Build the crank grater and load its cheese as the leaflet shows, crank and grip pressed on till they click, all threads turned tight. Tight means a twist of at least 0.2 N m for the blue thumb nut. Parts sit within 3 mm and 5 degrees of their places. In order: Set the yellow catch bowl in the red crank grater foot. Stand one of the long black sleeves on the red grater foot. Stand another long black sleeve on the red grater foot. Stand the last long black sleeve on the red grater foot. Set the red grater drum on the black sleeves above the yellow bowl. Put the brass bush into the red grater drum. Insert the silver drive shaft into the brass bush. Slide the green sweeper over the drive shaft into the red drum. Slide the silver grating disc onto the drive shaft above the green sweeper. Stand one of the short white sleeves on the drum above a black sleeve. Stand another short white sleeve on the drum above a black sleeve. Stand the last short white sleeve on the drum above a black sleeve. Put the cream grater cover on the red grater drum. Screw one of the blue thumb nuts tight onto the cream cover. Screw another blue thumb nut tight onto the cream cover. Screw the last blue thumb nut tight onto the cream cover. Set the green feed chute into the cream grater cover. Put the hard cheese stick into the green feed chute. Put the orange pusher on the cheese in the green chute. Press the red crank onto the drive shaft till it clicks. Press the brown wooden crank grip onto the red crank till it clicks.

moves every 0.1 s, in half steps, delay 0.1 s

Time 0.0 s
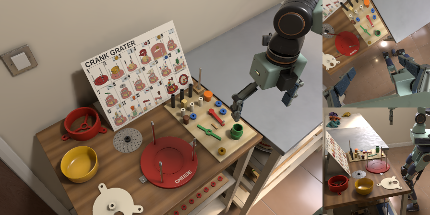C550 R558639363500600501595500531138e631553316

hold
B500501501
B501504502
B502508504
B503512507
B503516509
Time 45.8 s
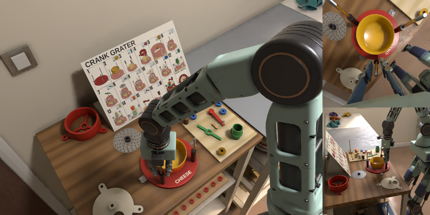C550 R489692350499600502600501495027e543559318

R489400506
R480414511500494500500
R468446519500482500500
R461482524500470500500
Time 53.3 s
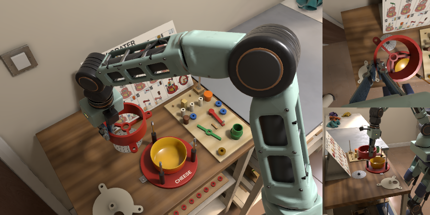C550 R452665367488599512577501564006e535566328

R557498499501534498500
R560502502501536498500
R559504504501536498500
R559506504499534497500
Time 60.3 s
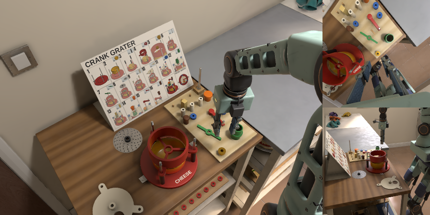C550 R543680377499600501599501514039e559555310

R500596500
R498572499
R498544499
R501526498
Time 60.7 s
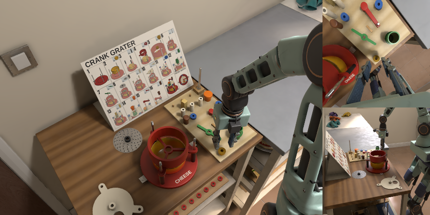C550 R544700377500600501599500514039e562561325

R500516500
hold
R500502500
hold
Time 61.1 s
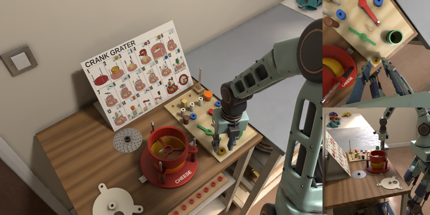C550 R544704377500600501599500514039e562563328

hold
R500514500
R500526500
R498524499
R500514500
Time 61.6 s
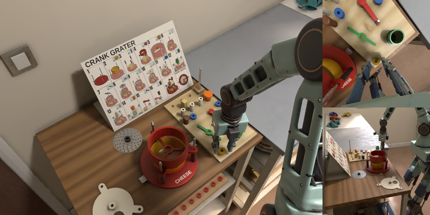C550 R544707377500600501599500514039e561564331

R500506500
hold
hold
R500500500500500500483
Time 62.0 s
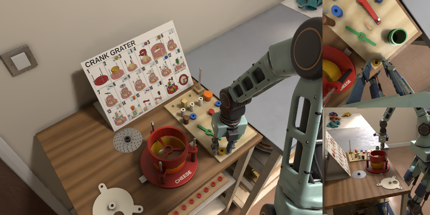C550 R544709377500600501599500513039e561565332

hold
hold
hold
hold
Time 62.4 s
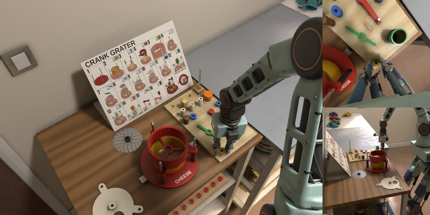C550 R544709377500600501599500513027e561565332

R500500500500500500494
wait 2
R500464500
R500426500
R500402500
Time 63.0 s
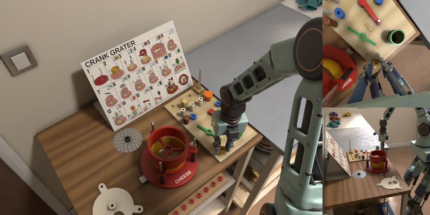C550 R544704377500600501599500513027e561563330

R498400499
R496396500
R487398499
R460416496
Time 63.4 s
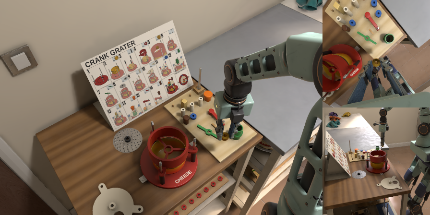C550 R544684377500600502599500513027e560556312

R430438491
R408466491
R399488487
R394498487499502502500
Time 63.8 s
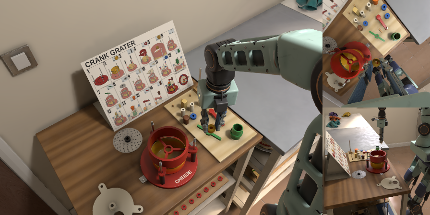C550 R528670375501600501599499513027e556554304

R394498487
R394502487499502502500
R403514488e485514546
R423542491e484518556
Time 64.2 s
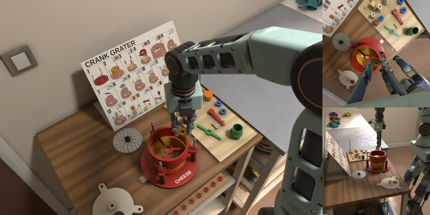C550 R505670372500600501599500512027e552556310

R449566493e482522557
R477562497e486518542
R494544499e493512527
R500526500
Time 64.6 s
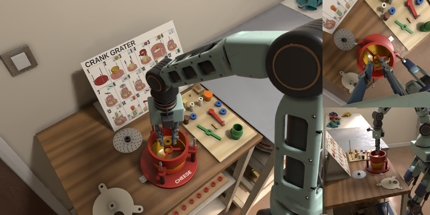C550 R495682371500600501599500512027e548560322

R502516501
hold
hold
hold
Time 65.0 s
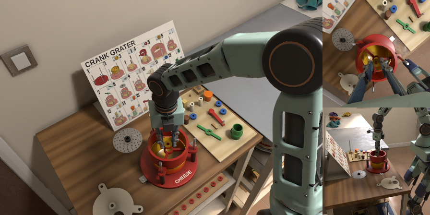C550 R495685371499600501599501512027e548561325

hold
R500510500
R501520498
R498518499
R500510500
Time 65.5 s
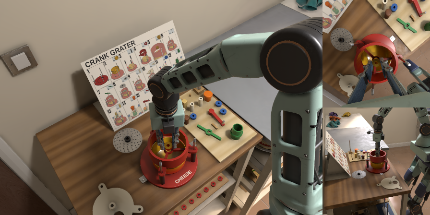C550 R495688371499600501599501512027e547562326

R500506500
R500508500
hold
hold
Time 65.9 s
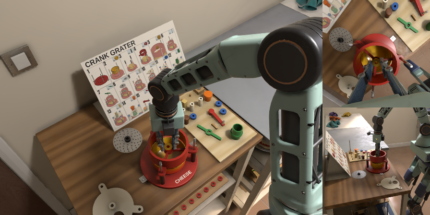C550 R495690371499600501599501512027e547562327

hold
R500504500
R500508500
R500508500
R500504500
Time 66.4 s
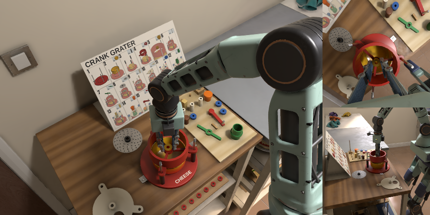C550 R495691371499600501599501512027e546563328

hold
hold
R500500500500500500510
hold
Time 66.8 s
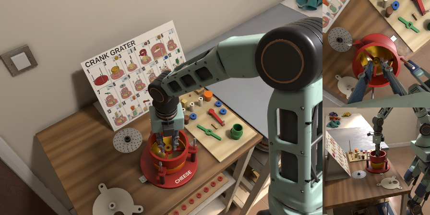C550 R495691371499600501599501512027e546563328

hold
hold
hold
hold
R500464500
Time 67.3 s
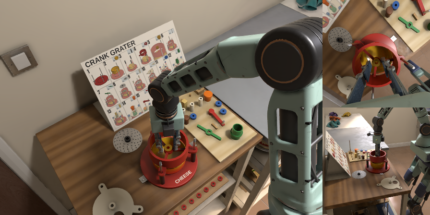C550 R495691371499600501599501512037e546563328

R501428503500500500489
R509410519
R517418542
R526450570
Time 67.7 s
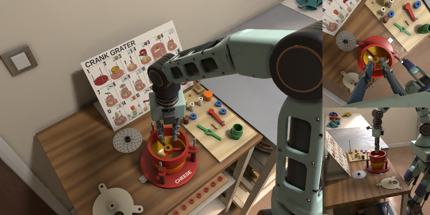C550 R497676374499600501599501512026e549559321

R537480590
R541500601e518528560
R542504603
R543504602
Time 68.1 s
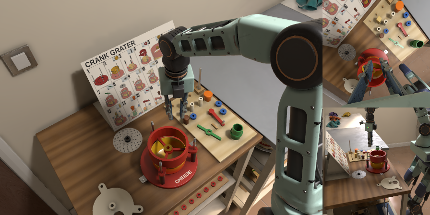C550 R504672393499600500599501512026e552562328

R540504598
R541504601
R539504600
R540504598503498499500
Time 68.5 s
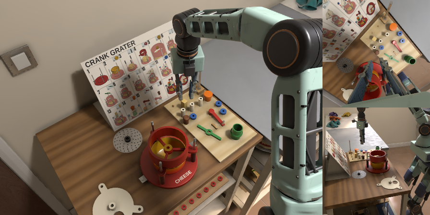C550 R512672412499600500599501512026e554571341

R541504601
R539504600
R538504599
R538504597
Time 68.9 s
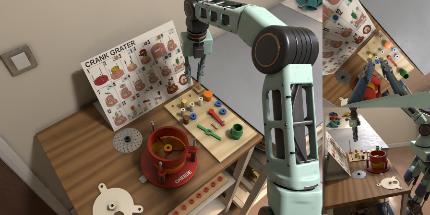C550 R522673436500600500599500513026e555583355

R534504591
R526506570
R517508547
R509506526503498499500
